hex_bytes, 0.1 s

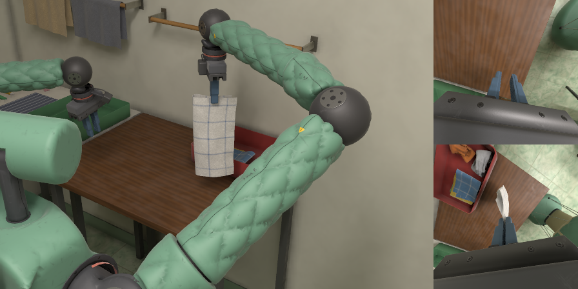R 2 567 1302, 0 100 0, 17 -1 -99, 2. L -376 721 1392, 10 98 14, -55 17 -82, 20. Camera 903, 1 48 88, 100 -2 0

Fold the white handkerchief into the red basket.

8237E07FC7FC7FE75AF9D800800800800800800D1D
